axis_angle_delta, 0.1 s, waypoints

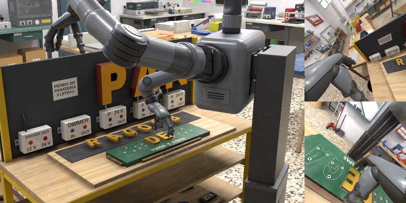R 433 -241 76, 0 2 -100, -94 34 0, 86, tips 17 -4 124, 28 99 125, 6 98 125, -13 42 58. L 533 276 542, 0 0 -100, -100 0 0, 96, tips 17 13 122, 29 -106 123, 6 -107 125, -18 -107 121. Camera -373 1340 793, 46 -84 -31, -88 -48 -1

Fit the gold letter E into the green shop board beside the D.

right position: 4.0 -1.5 -0.1; rotation: 0.90 -0.43 0.00 3.7; gripper: 9.2; thumb: 0.0 -0.3 0.0; index: 0.0 0.2 0.0; middle: 0.0 0.3 0.0; ring: 0.0 -0.1 0.7
left position: 0.1 -0.1 0.0
